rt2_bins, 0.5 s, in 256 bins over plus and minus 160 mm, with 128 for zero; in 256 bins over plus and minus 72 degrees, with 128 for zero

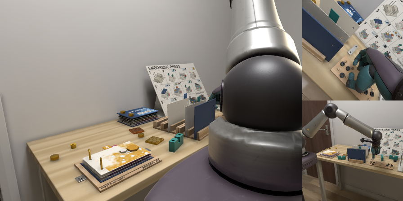R 367 -505 68, -3 1 -100, 97 23 -2, 12, tips 17 28 106, 18 66 107, 6 43 74, -10 40 66, -22 39 60. Base. Camera -23 296 298, 71 -67 -21, -69 -72 -3

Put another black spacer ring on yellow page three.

0 125 127 115 128 127 129 224 128 128 128 128 128 128 128 128 128 128 128 128 128 128 128 128 128 128
